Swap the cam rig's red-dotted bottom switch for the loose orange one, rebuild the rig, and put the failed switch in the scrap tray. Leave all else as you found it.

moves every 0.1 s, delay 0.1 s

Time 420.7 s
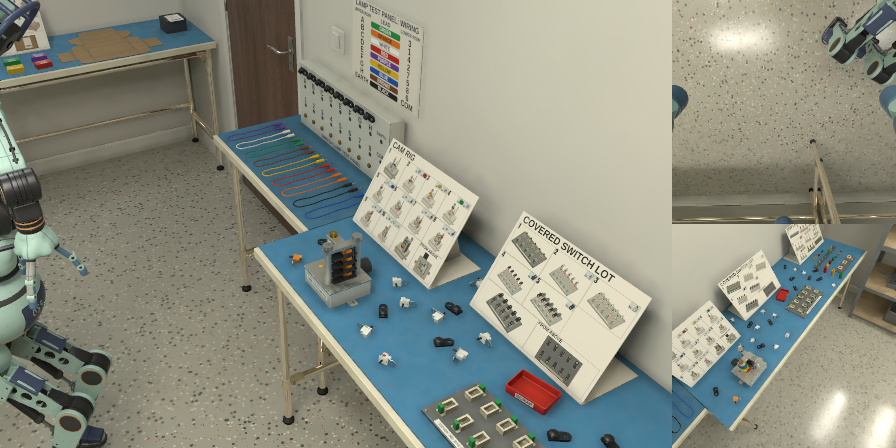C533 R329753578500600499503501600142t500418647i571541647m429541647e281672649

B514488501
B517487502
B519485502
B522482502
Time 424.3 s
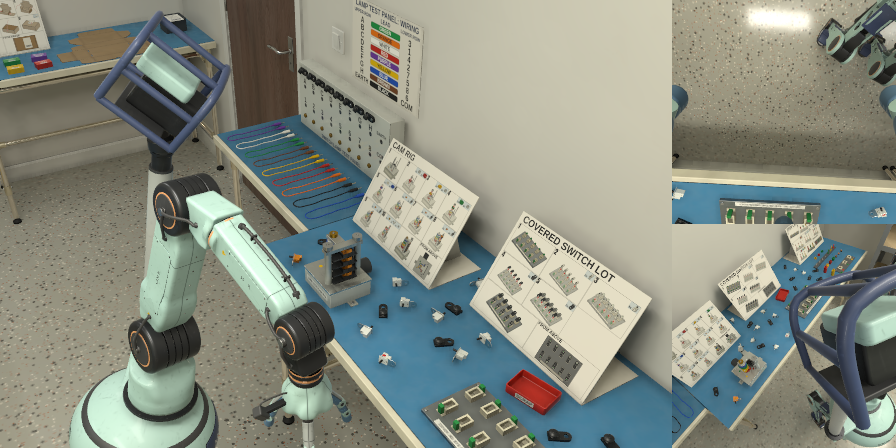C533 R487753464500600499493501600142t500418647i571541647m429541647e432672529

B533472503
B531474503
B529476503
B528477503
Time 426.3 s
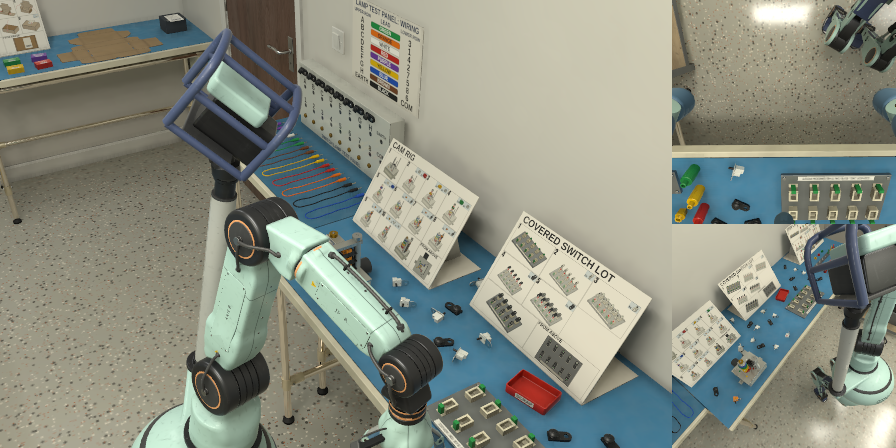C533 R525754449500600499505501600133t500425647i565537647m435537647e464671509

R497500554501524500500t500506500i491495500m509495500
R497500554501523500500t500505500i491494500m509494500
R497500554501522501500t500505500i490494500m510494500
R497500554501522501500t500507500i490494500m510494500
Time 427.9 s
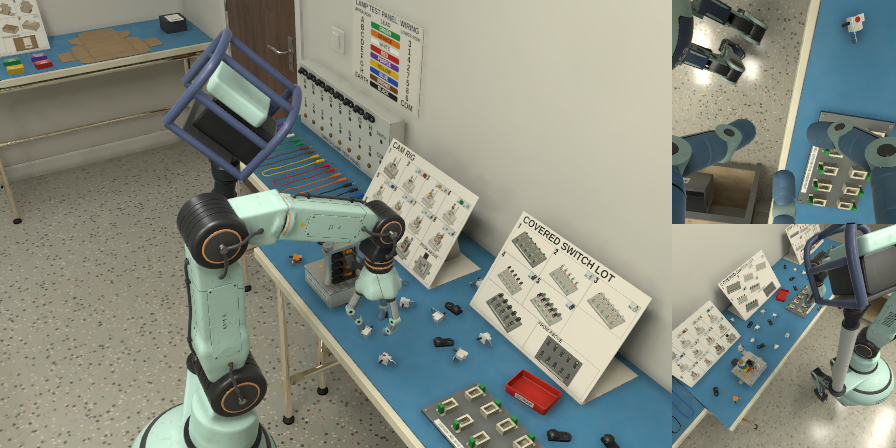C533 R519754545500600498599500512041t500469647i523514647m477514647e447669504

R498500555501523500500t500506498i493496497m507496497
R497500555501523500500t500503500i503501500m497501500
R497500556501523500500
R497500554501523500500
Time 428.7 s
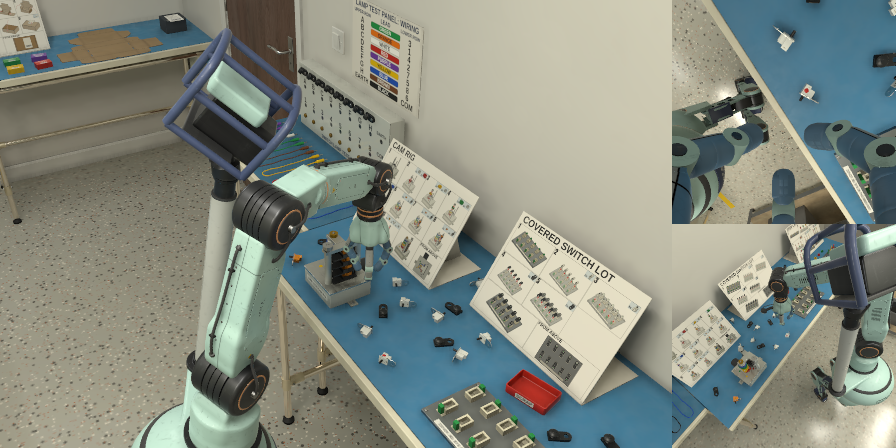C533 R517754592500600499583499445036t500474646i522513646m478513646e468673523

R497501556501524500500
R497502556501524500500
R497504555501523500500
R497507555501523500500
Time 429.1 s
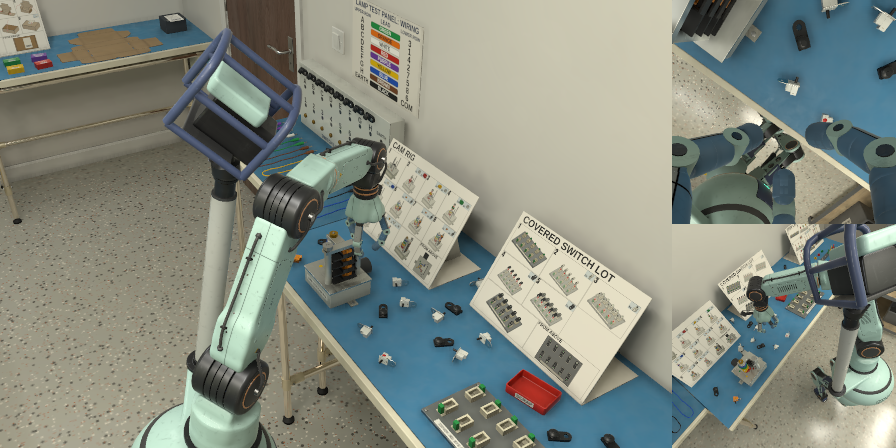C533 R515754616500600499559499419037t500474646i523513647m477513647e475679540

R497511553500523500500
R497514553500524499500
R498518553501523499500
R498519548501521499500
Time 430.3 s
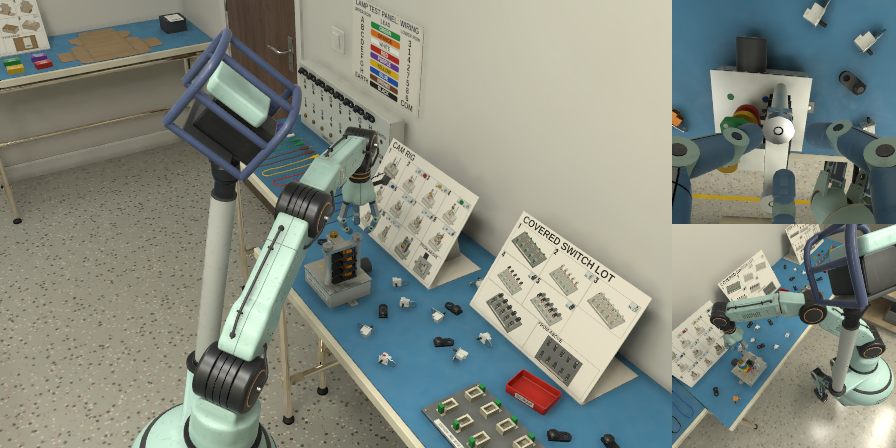C533 R513767654500600500508500400037t500474646i523513647m477513647e480703574

R500513500
R500510500
R500506500
hold
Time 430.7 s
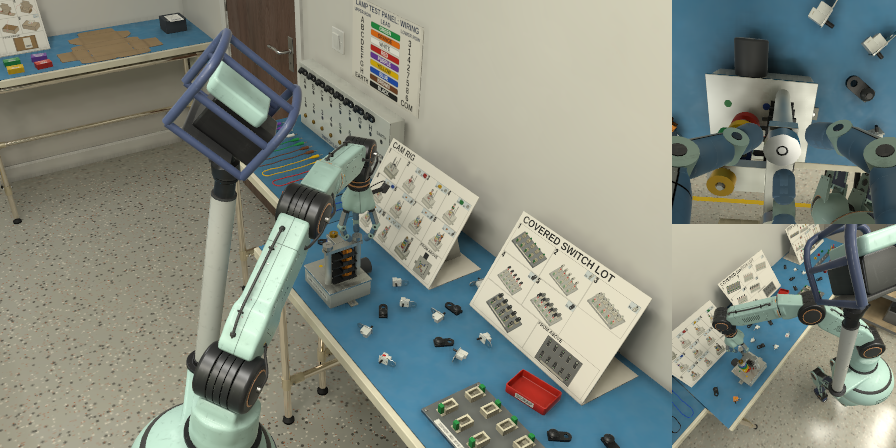C533 R513773654500600500509500400037t500474646i523513647m477513647e480704574

hold
hold
Rt500510500i495497500m505497500
hold
Rt500505500i495497500m505497500
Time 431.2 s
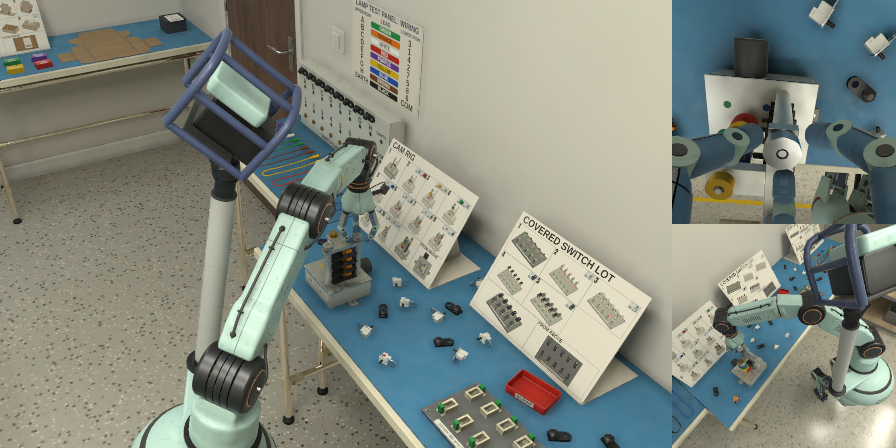C533 R513774654500600500509500400034t500476646i522513647m478513647e480704574

R500500500t500498500i495497500m505497500
Rt500503499i498499499m502499499
Rt500510497i492495496m508495496
Rt500516493i485492491m515492491
Rt500514494i486492493
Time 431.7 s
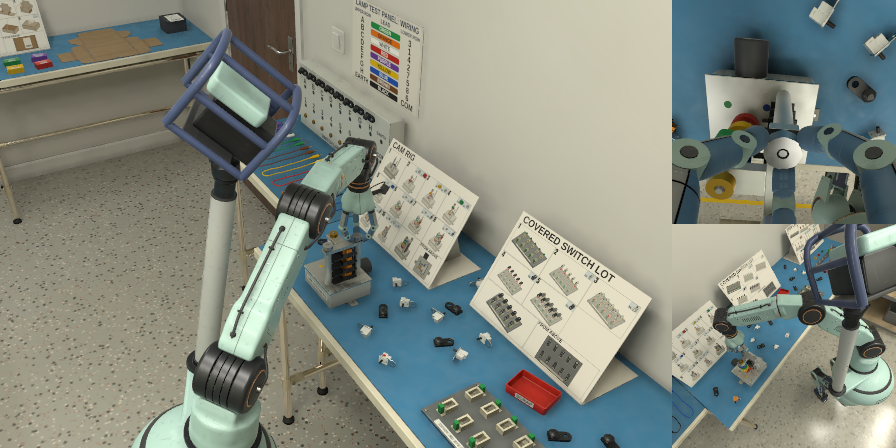C533 R513774655500600500509500400024t500480647i517510647m483510647e480704574

R500500499500488500500m513492493
R500500499500466500500t500513494i486492493m513491493
R500499500500450500500t500515493i485490491m516490491
R500499499501445500500t500517492i483489490m518490490
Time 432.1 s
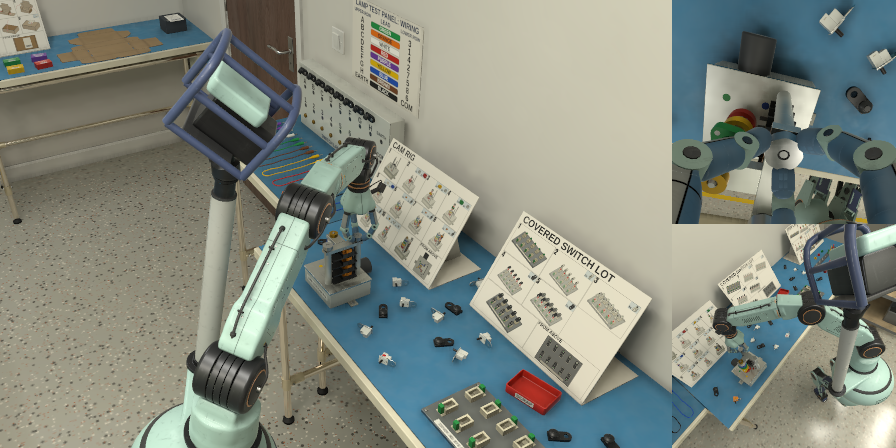C533 R513774655500600500531500405022t500481647i516510646m483509646e480704574

R500500499501445500500i483488489m520490489
R500499499500446500500
R500499500500445500500m519490489
R501499500500445500500
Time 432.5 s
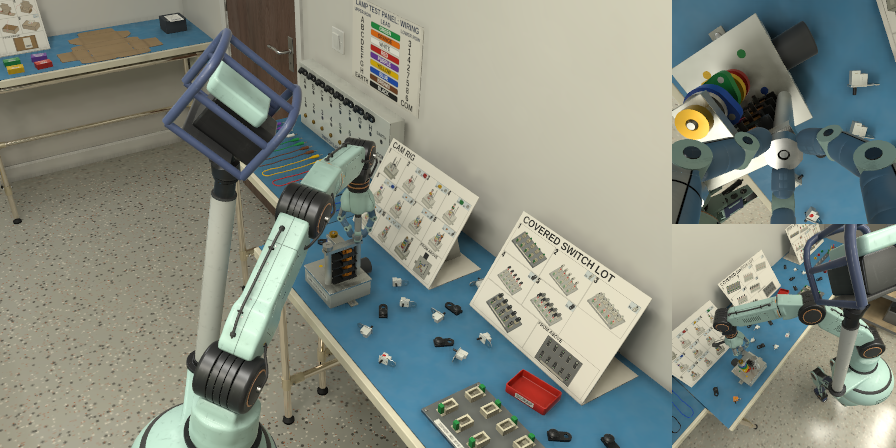C533 R512774655500600500591500460021t500481647i516510646m484509646e480703574

R501499499500445500500
R500499499500445500500
R500499499500446500500
R501499500500445500500
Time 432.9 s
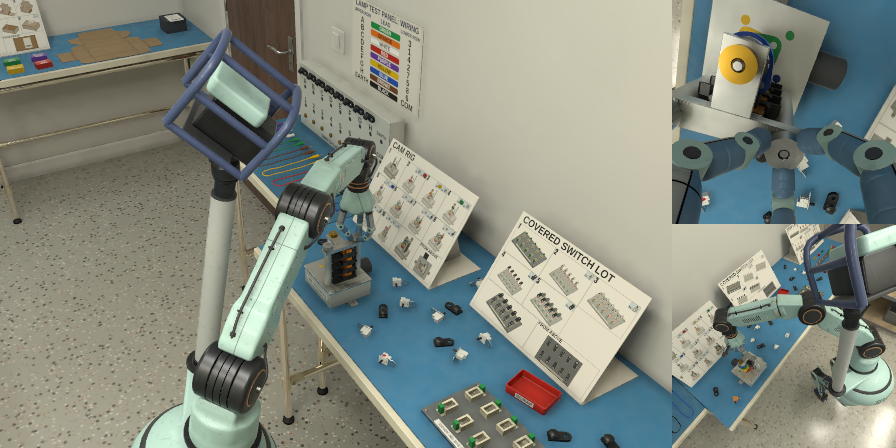C533 R512774655500600500592500540021t500482647i516510646m483509646e480703574

R501499500500445500500
R501499500500445500500
R501500500500445501500i483487489
R501500500500445501500
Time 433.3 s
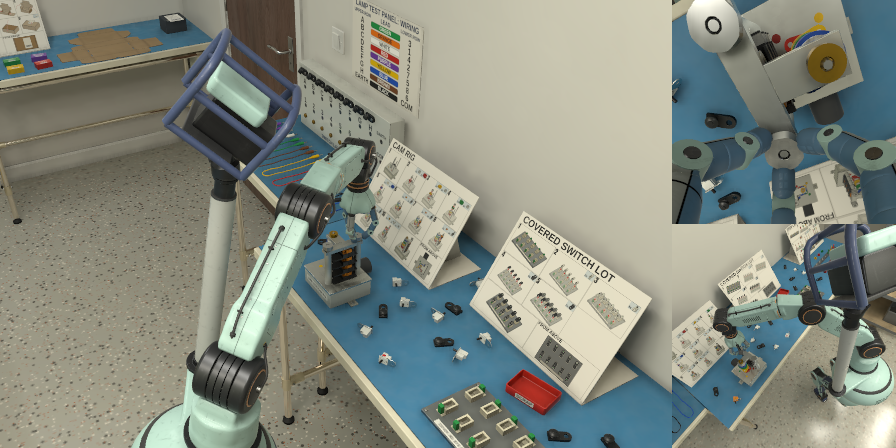C533 R512774655501600500532500595021t500482647i516510646m484509646e480704574

R500499500500446500500
R500499500501445500500
R500500500501446500500
R500499500500445500500
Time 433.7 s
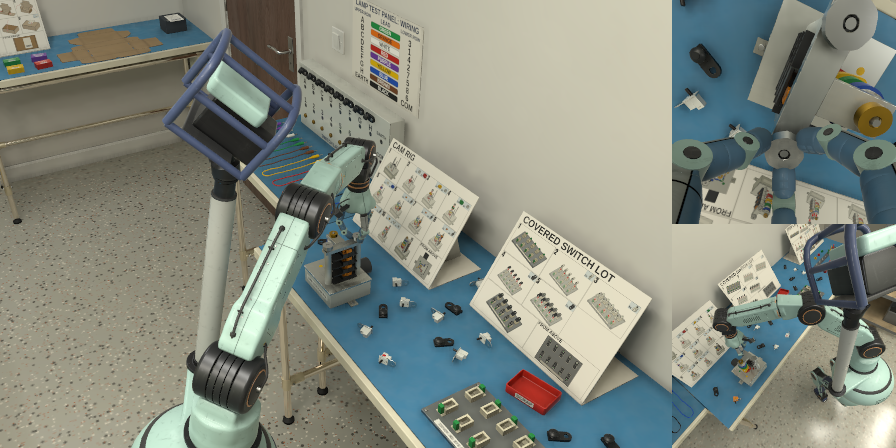C533 R513774655500600500452500588021t500482647i516509646m484509646e480704574

R500499500500446500500
R500500500500444500500
R500499499500445500500
R500499500500445500500
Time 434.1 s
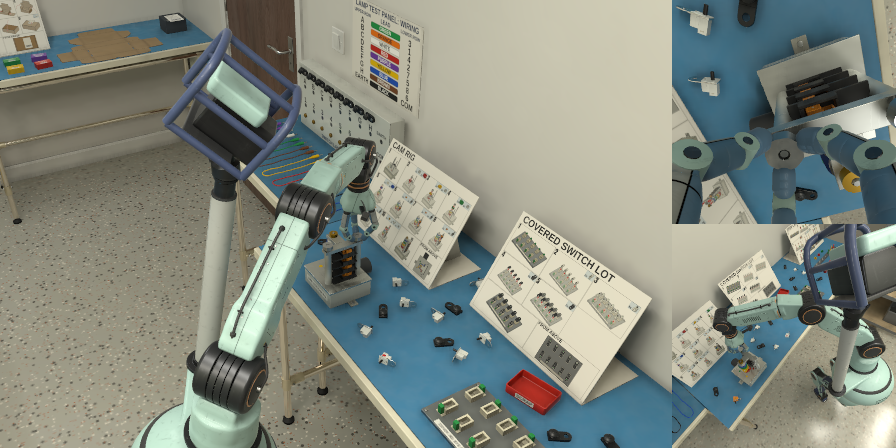C533 R513774655500600500403500523021t500482647i516509646m484509646e480704574

R500500500500446500500
R500499499500446500500
R500499499500458501500
R501500500500479501500
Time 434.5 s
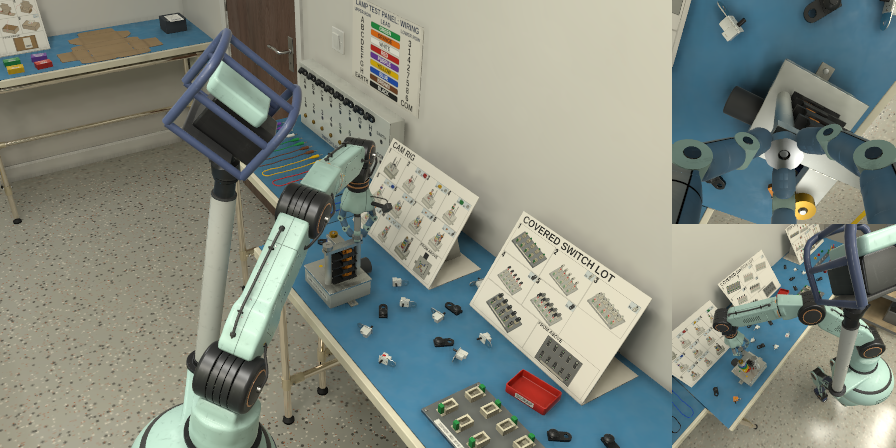C533 R512773655501600500417501444021t500481647i516509646m484509646e480704574

hold
Rt500516492i485488491m516490491
Rt500514493i487489492m515491492
R500499499t500507497i493494497m508495497
Rt500500501i499500500m501500500
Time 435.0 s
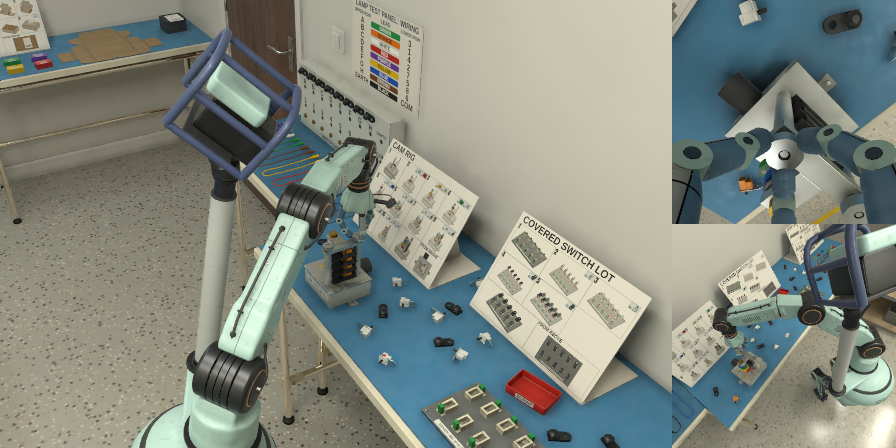C533 R513773655500600500428500430022t500482646i516509646m483510646e480704574

Rt500498500i502501500m499501500
R500500500t500496500i504502500m497502500
Rt500495499i505502500m496503499
Rt500495499i504502500m496503499
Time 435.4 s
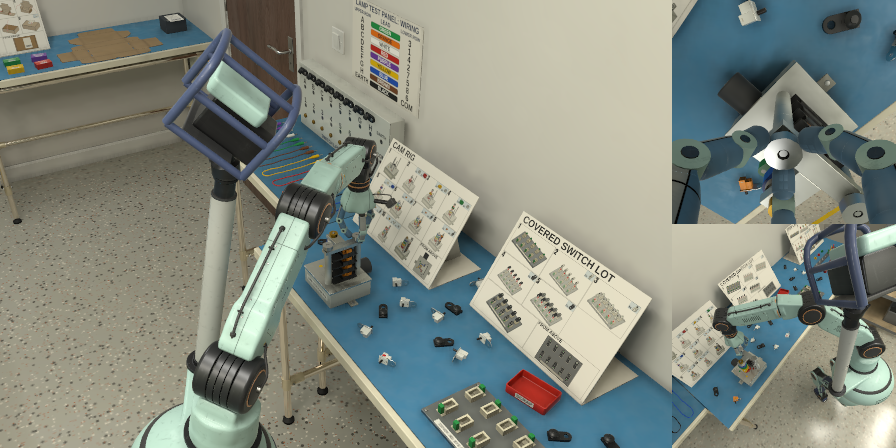C533 R513773655500600500428500430027t500479647i518511646m481511647e480704574

Rt500497500m498501500
Rt500499500
R500500500500512500500
R500500500500534499500
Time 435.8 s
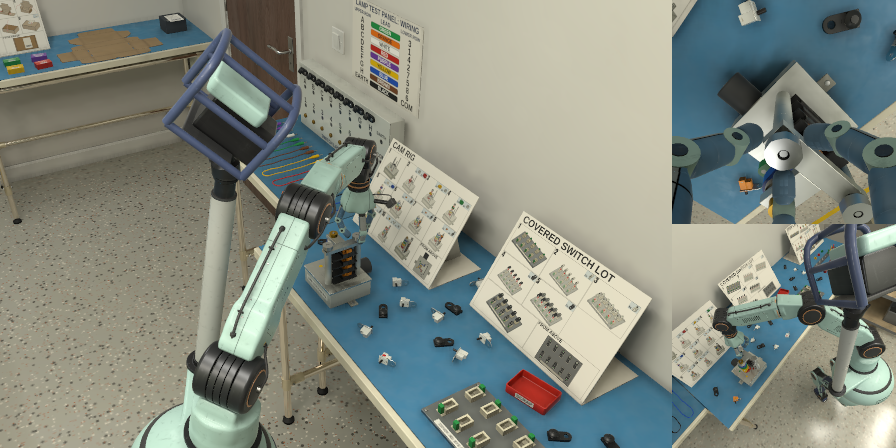C533 R513773655500600500428500430035t500474647i522513646m478513646e480704574

R500500500500549499500
R500500500500553500500
R500500500500555500500
R500500500500555500500
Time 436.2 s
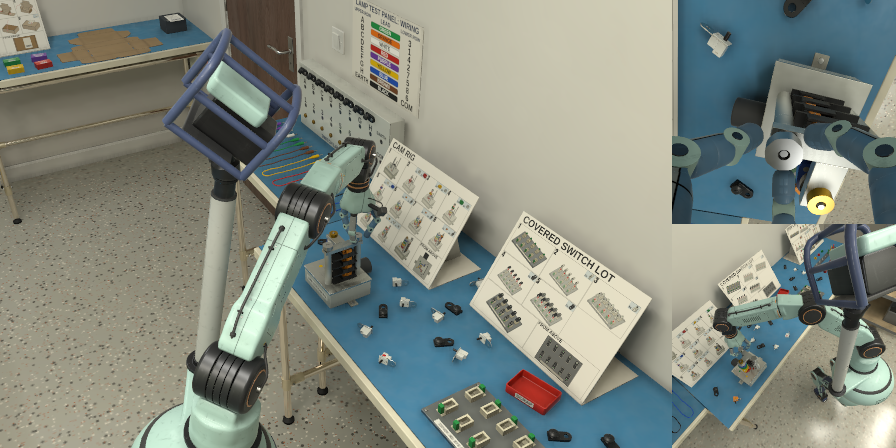C533 R513773655500600500401500487035t500474647i522513646m478512646e480703574

R500500500500554500500
R500500500500555500500
R500500500500556500500
R500500500500554500500
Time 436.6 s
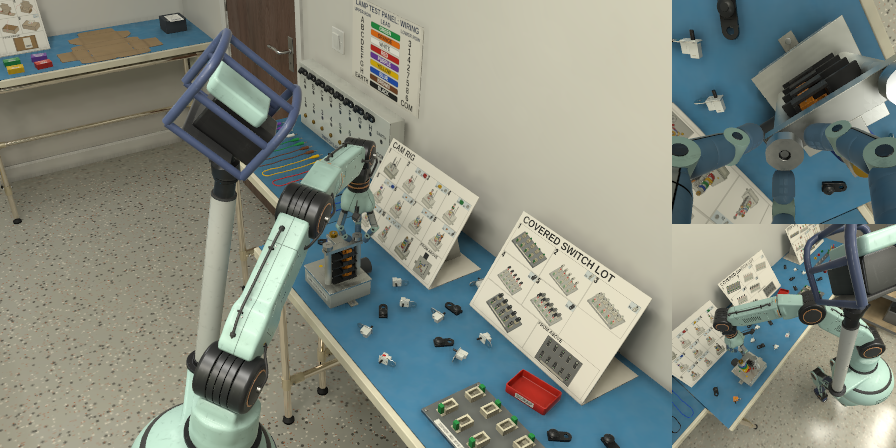C533 R513773655500600501424500565035t500474647i522513646m478512646e480703574

R500500500499554500500
R500500500499554500500
R500500500500555500500
R500500500500555500500
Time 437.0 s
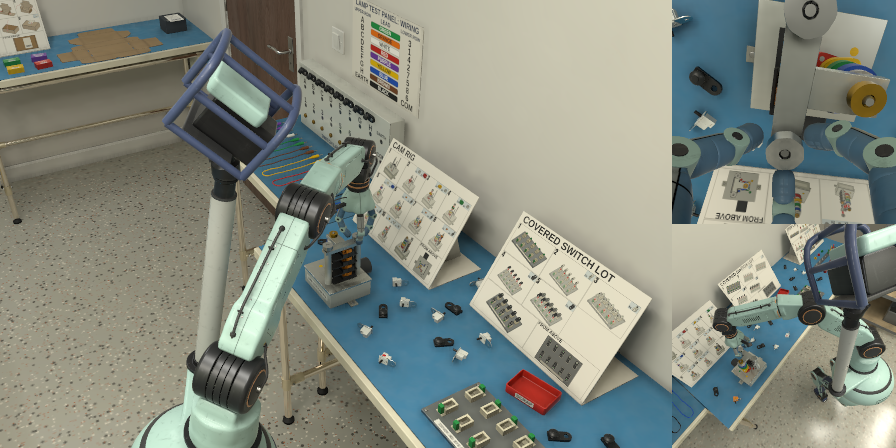C533 R513773655500600500496500600035t500474647i522513646m478512646e480704574

R500500500500556500500
R500500500500555500500
R500500500500553500500
R500500500500555500500
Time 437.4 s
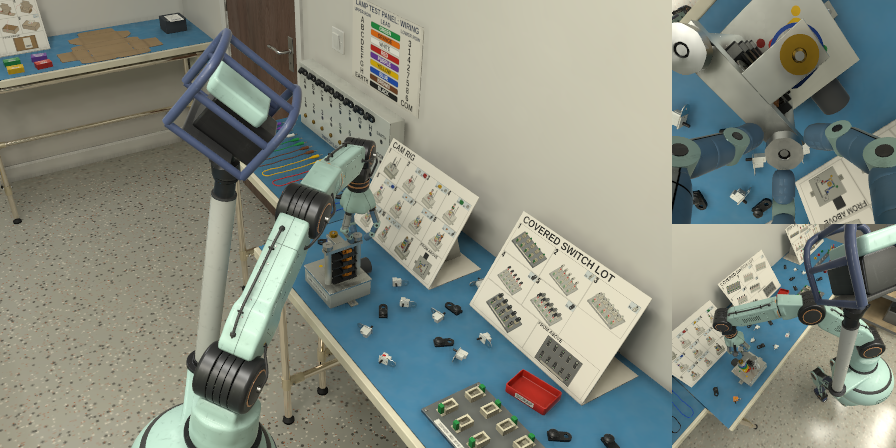C533 R513773655500600500572500570035t500474647i522513646m478512646e480704574

R500500500500556500500
R500500500500554500500
R500500500500554500500
R500500500500554500500
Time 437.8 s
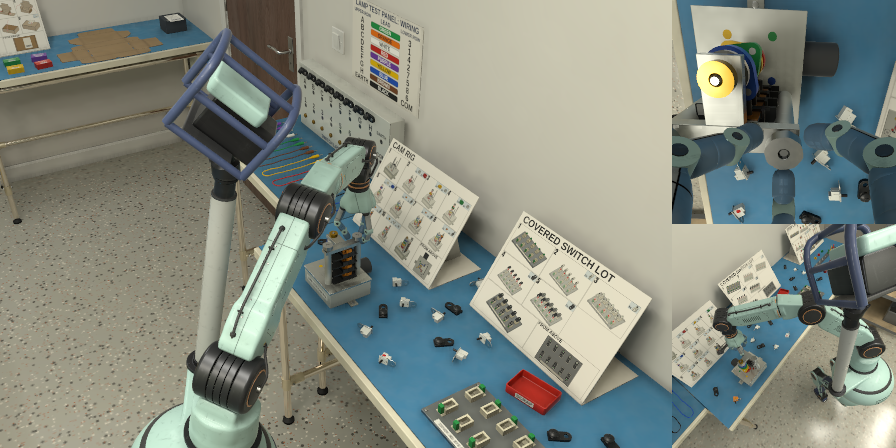C533 R513773655500600500600500494035t500474647i522513646m478512646e480704574

R500500500499555500500
R500500500499555500500
R500500500500554499500
R500500500500554499500
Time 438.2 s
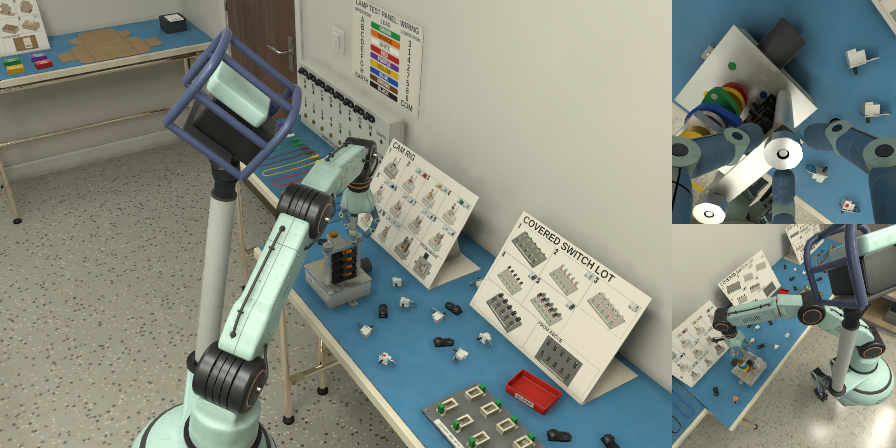C533 R513773655500600500563500422035t500474647i522513646m478512646e480704574

R500499500500543500500
R500500500500521500500
hold
hold
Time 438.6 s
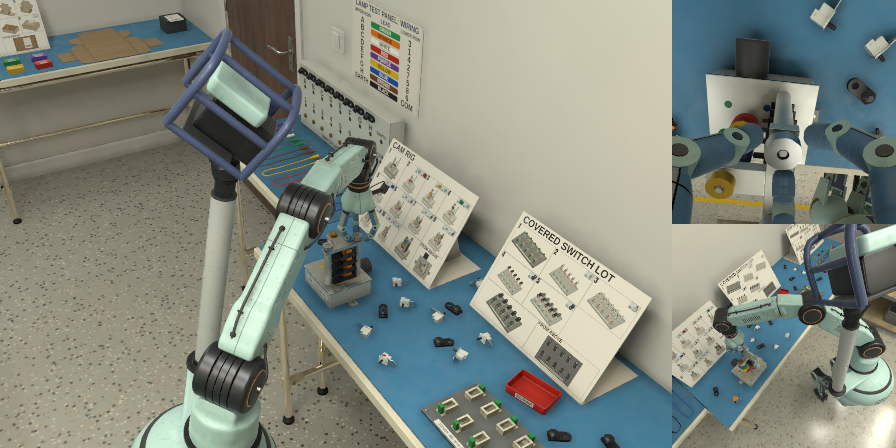C533 R513773655500600500509500400035t500474647i522513646m478512646e480703574

hold
R500500500500500500500t500505500i496498500m504498500
hold
Rt500505500m504498500
Rt500505500i496498500m504498500
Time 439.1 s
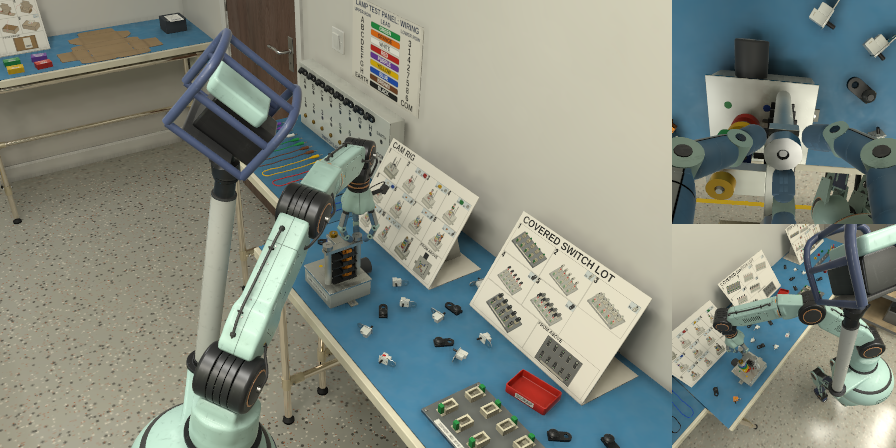C533 R513773655500600500509500400029t500478647i520511646m480511647e480703574

Rt500501500i496498500m504498500
Ri496498500m501500500
Rt500507497i494496497m507496496
Rt500514494i487492492m515491492
Rt500519491i481489488m521488488
Rt500517492
R500499500500488500500m519488489
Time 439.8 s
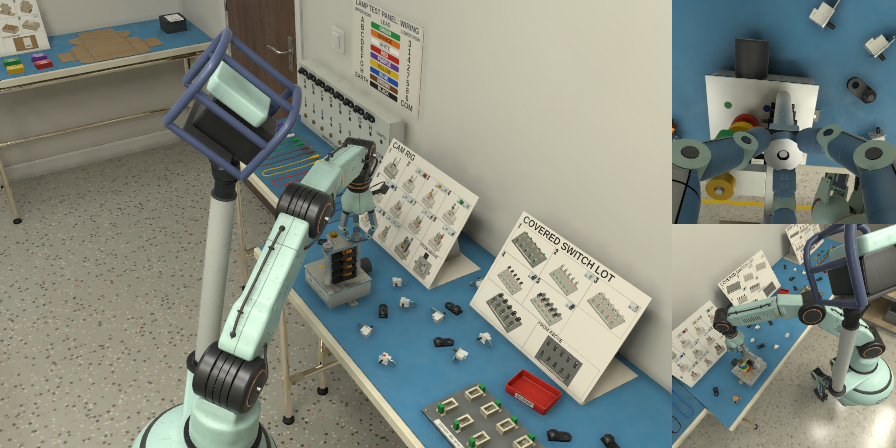C533 R513774655500600500509500400022t500481646i516510646m484510646e480703574

R500499500500466500500
R500499500500450500500i483488489
R500499500500446500500
R500499500500445500500
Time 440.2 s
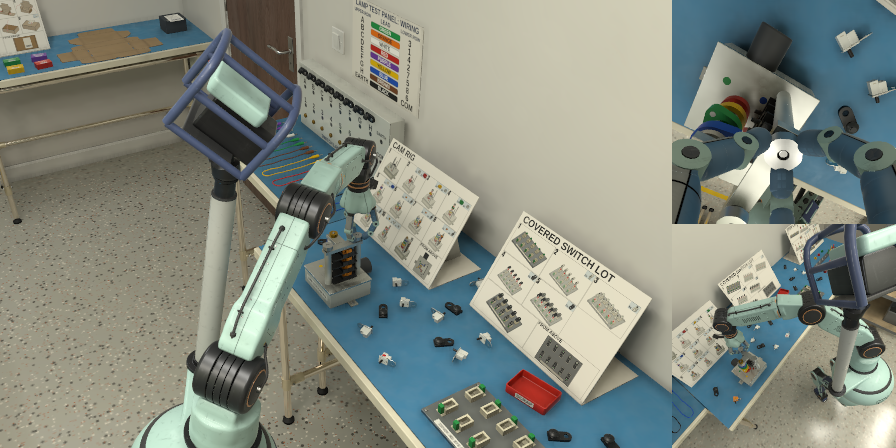C533 R513774655500600500559500419022t500481646i515511646m483508646e480704574

R500499499500445500500i484487489m521491488
R500499499500446500500
R500499499500445501500
R500499500500445501500
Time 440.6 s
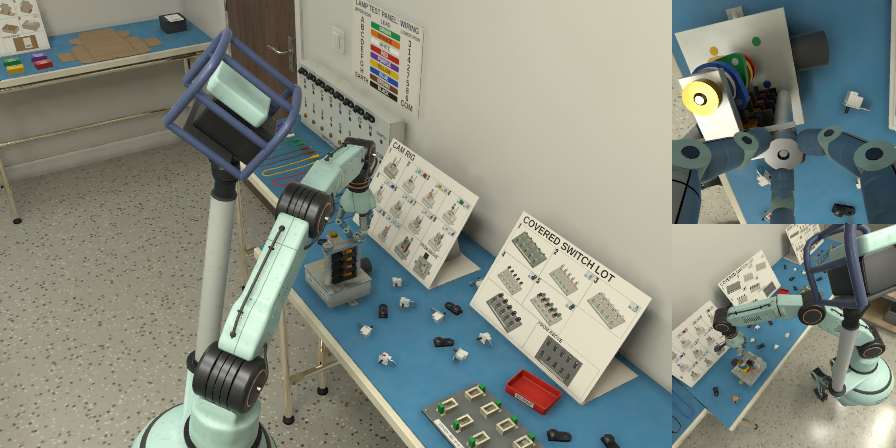C533 R513773655501600500599499489022t500481646i516510646m483508646e480703574

R500499500500445500500i483486489m519491489
R500499500501445500500
R500499499500446500500
R500499499500445500500
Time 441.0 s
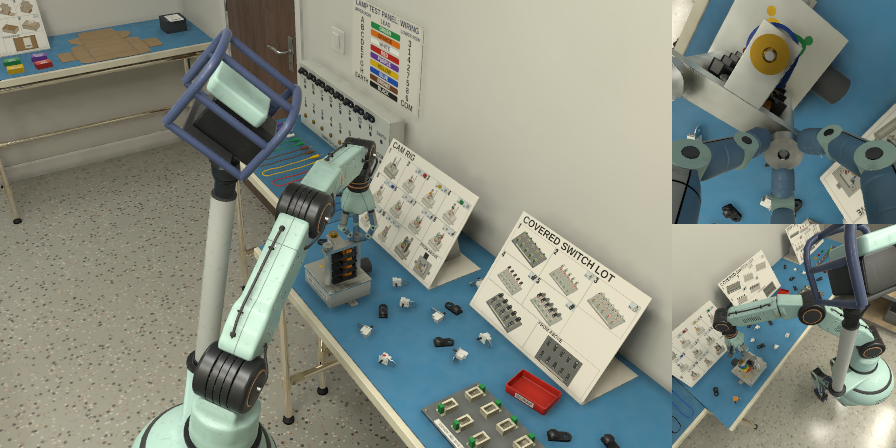C533 R513773655500600500575500566022t500481646i516510646m484509646e480704574

R500499500500444500500
R500499500500446500500
R500499499500446500500
R500499499500446501500
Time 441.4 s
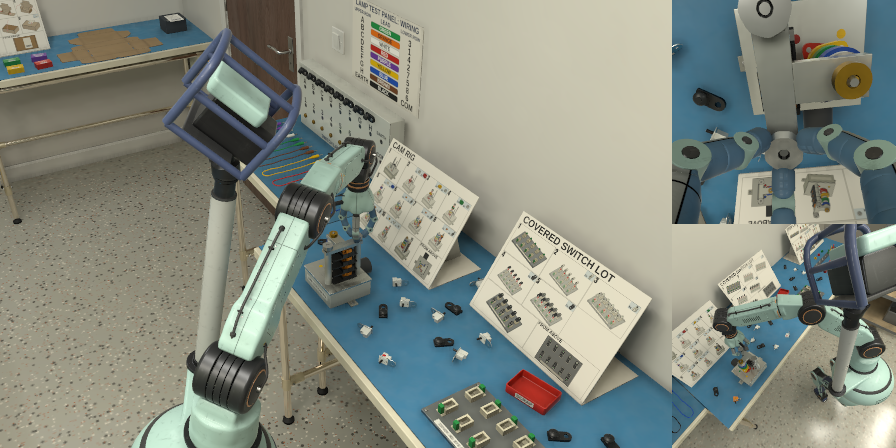C533 R513773655501600500501500600022t500481646i516509646m484509646e480704574

R500499499500446501500
R500499500500445500500
R500499500500445500500
R500499499501445500500
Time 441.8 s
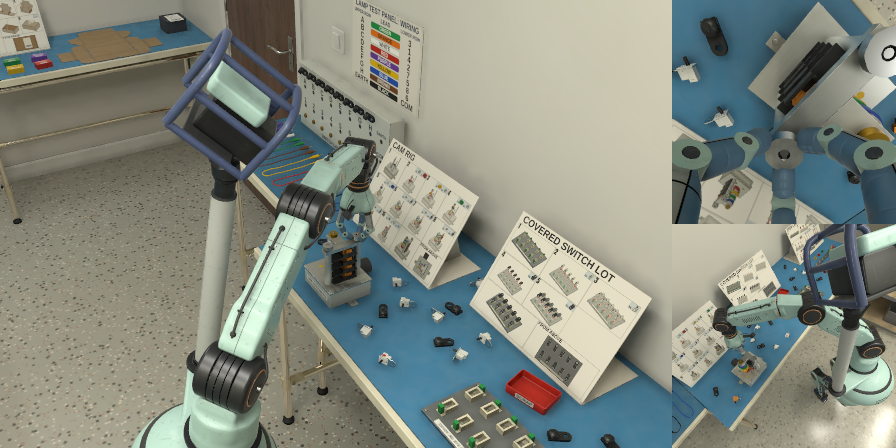C533 R512773655500600500427500568022t500481646i516509646m484509646e480704574

R500499499501446500500
R500499499500445500500
R500499500500445500500
R500499500500446500500
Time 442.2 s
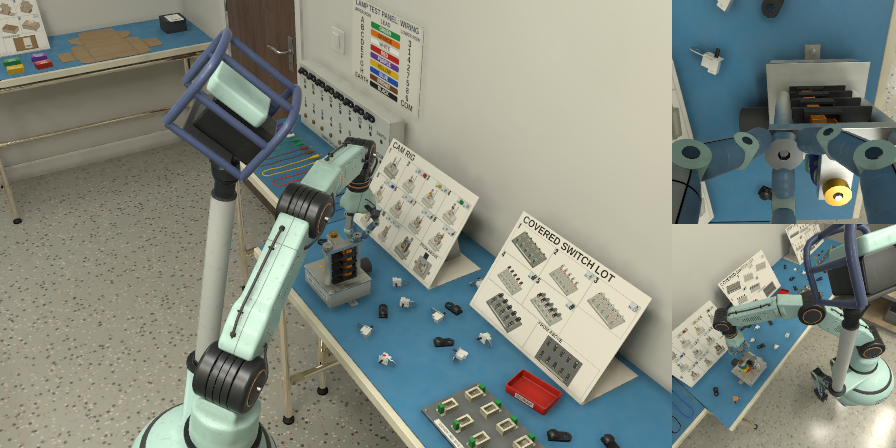C533 R512773655500600500400500492022t500481646i516509646m483509646e480703574

R500499499500446500500
R501499499500457500500
R501499500500480500500
hold
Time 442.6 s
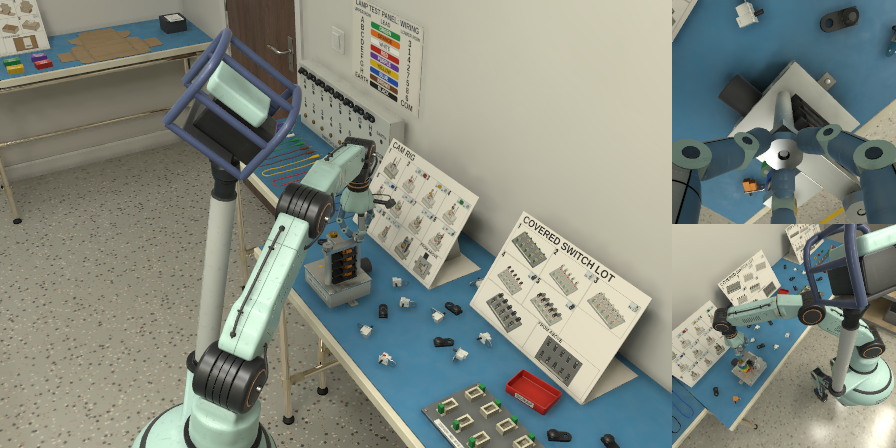C533 R513773655500600500428500431022t500481646i516509646m483509646e480704574

hold
Rt500512494i487490492m516493492
Rt500504498i495497498m505498498
Rt500499500i501500500m499500500
Rt500497500i503501500m497501500
R500500499t500495500i504502500m497502500
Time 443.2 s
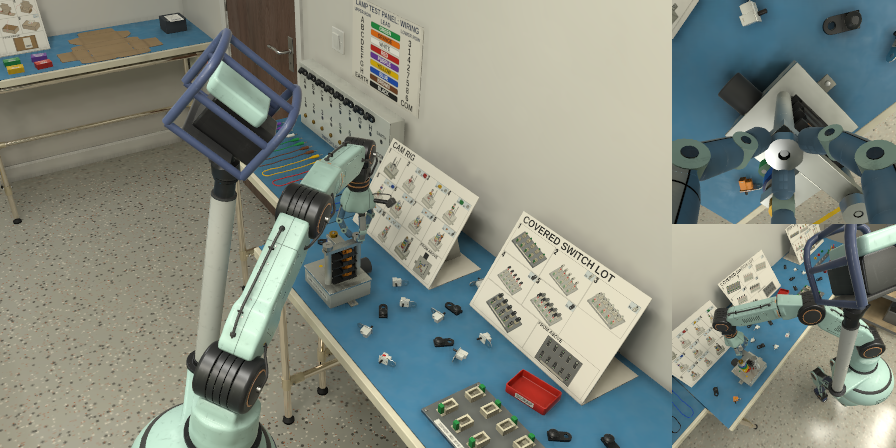C533 R513773655500600500429500430025t500480646i517510646m481510647e480704574

hold
Ri502501500
Rm499501500
R500500501500504500500t500499500i501501500
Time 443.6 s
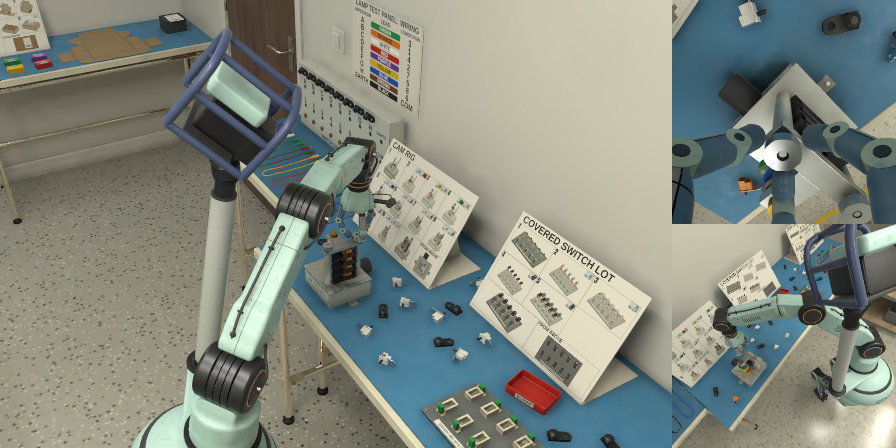C533 R513773654500600500429500430032t500476646i521512646m479512646e480704574

R500500500500523500500m499501500
R500500500500543500500
R500500500500552500500
R500500500500555500500
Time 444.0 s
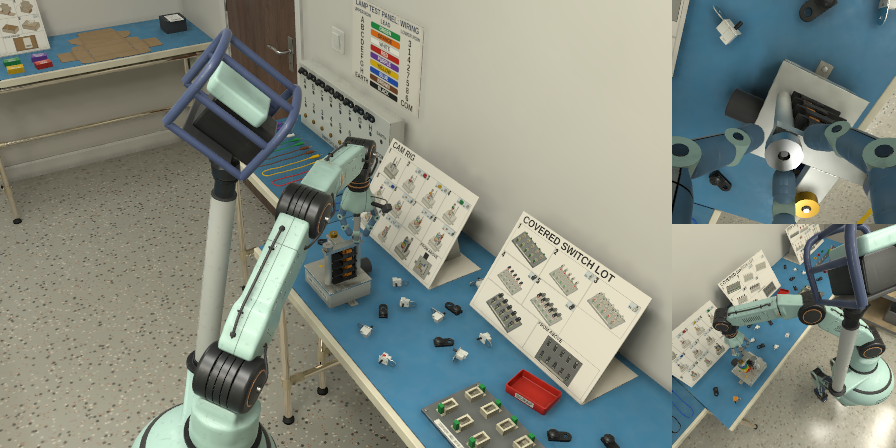C533 R513773655500600500406500467034t500475646i521513646m478512646e480704574

R500500500500555500500
R500500500500554500500i501500500
R500500500500555500500
R500500500499555500500
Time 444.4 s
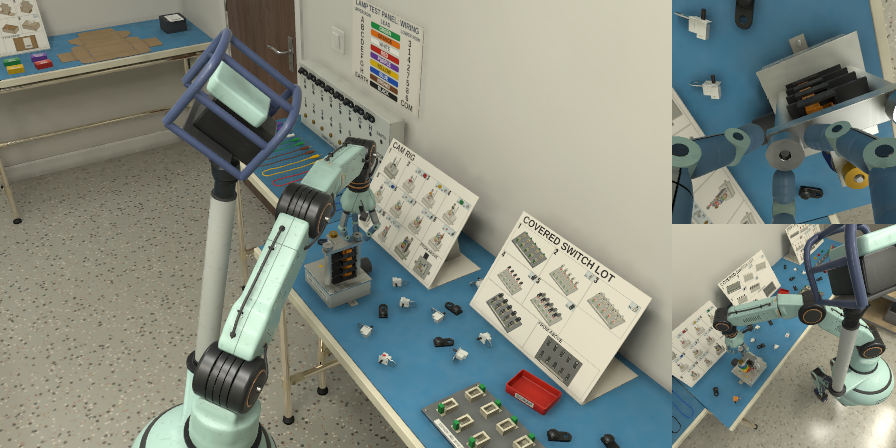C533 R513773655500600501412500548034t500475646i522513646m478513646e480703574

R500500500499555500500
R500500500500554500500
R500500500500554500500
R500500500500554500500
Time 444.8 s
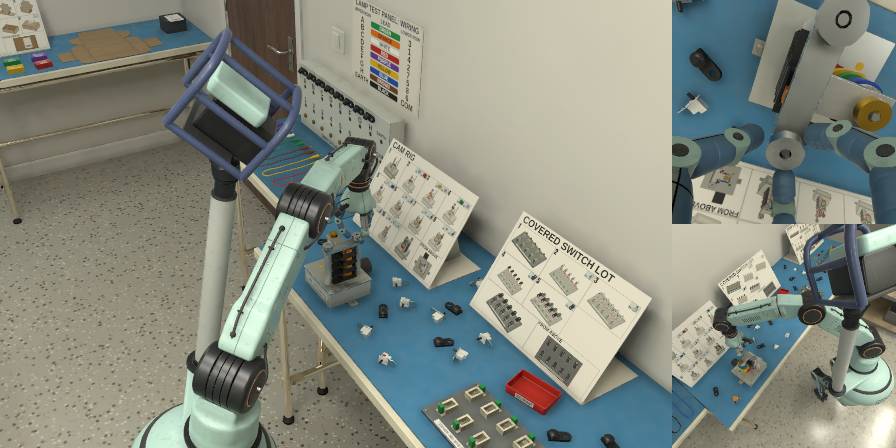C533 R513773654500600500476500597035t500475646i522513646m478513646e480703574

R500500500500555500500
R500500500500555500500
R500500500500554500500
R500500500500555500500
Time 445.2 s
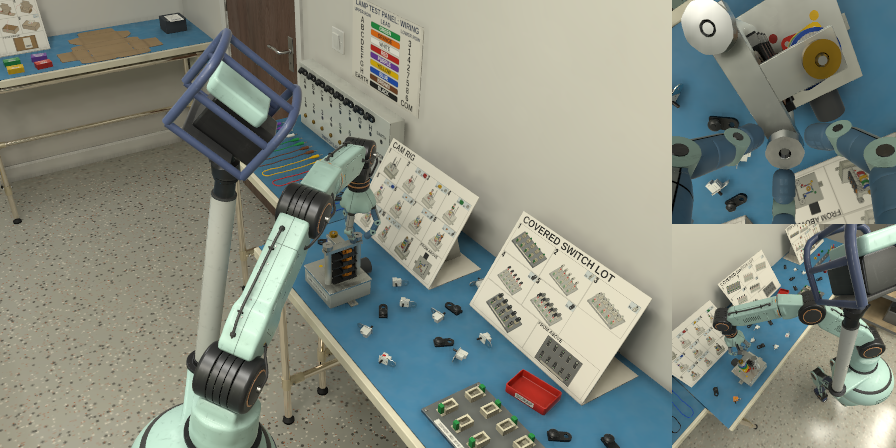C533 R513773655500600500555499583035t500475646i522513646m478513646e480703574

R500500500500555500500
R500500500500554500500
R500500500499554500500
R500500500499555500500
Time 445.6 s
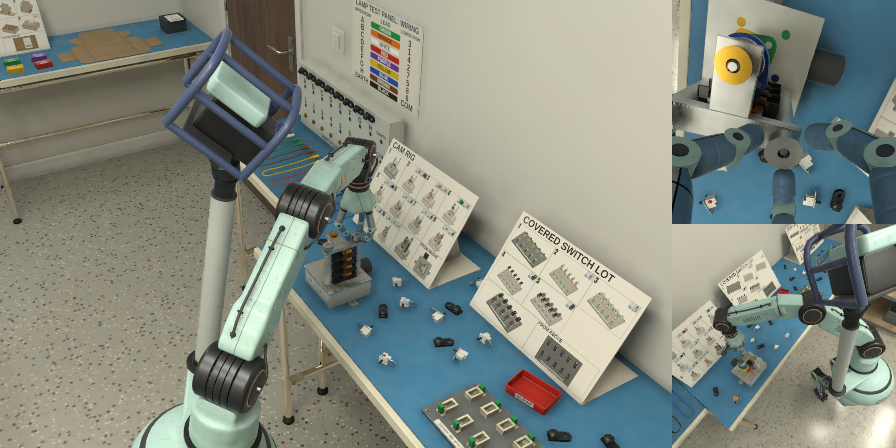C533 R513773654500600500599500515035t500475646i522513646m478513646e480703574

R500500500500555500500
R500500500500555499500
R500500500500556499500
R499500500500554500500
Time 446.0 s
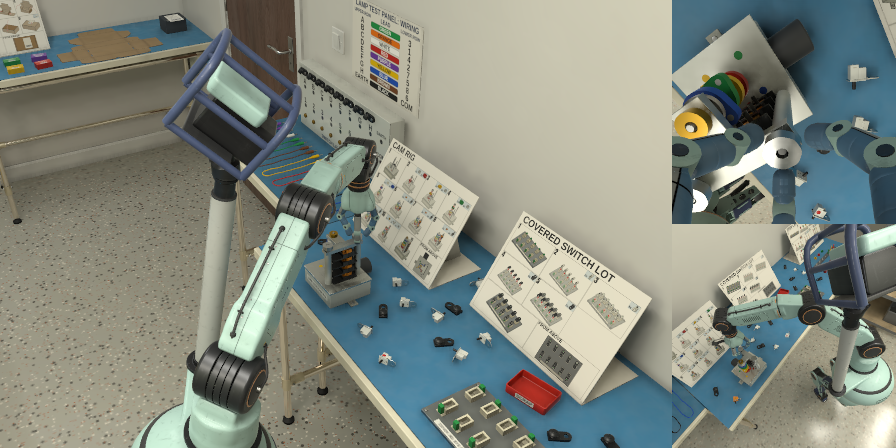C533 R513773655500600500578500437035t500475646i522513646m478513646e480704574

R500500500500554500500
R500500500500551500500
R500500500500533500500
hold
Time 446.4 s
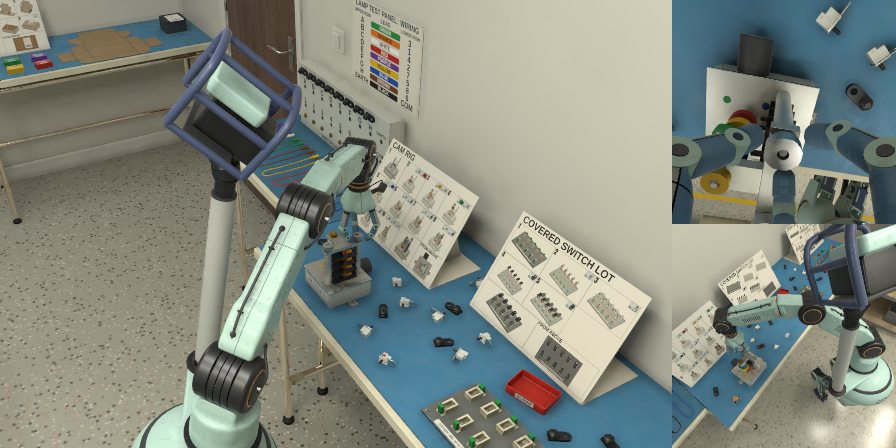C533 R513773655500600500513500401035t500475646i522513646m478513646e480703574

hold
hold
R500500500500500500500t500505500i492495500m504498500
hold
Ri496498500m504498500
